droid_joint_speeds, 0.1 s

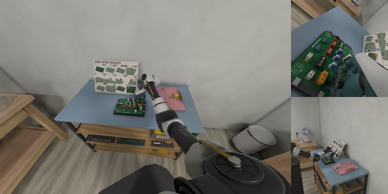R joints 50 13 60 43 -91 -60, 617 -253 59, -1 0 -100, 51 86 0, 22, tips 15 21 124, 15 71 125, 7 45 62, -10 43 56, -22 42 51. Torso joints 349. Base. Head -26 41. Camera 85 -40 636, 65 -33 -68, -43 -90 1

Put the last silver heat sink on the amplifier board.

[0.00, 0.00, 0.00, 0.00, 0.00, 0.00, 0.68, 0.000, 0.000, 0.000, 0.000, 0.000, 0.000, 0.000, 0.000, 0.030, 0.010, -0.020, 0.010, 0.010, -0.010, 0.040, 0.000, 0.000, 0.000, 0.00, 0.00, 0.00]
